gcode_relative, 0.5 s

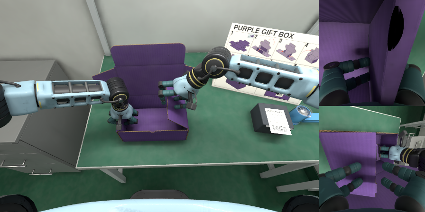R 437 -30 177, 0 54 -84, 0 84 54, 37, tips 19 -27 111, 19 27 111, -19 26 111, -19 -27 112. L 438 154 23, 0 8 -100, -3 100 8, 3, tips 19 11 108, 19 -8 107, -19 -9 107, -19 11 108. Base. Head 0 57. Camera 122 -1 641, 54 0 -84, 0 -100 0

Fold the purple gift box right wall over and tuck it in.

T1 G91 G1 X-0.5 Y16.8 Z-23.6 A4.2 B-0.1 C0.1 S37.2
T2 G91 G1 X0.0 Y0.0 Z0.0 A0.0 B0.0 C0.0 S0.0
T2 M100 (ring) 0.0 -0.7 -1.4
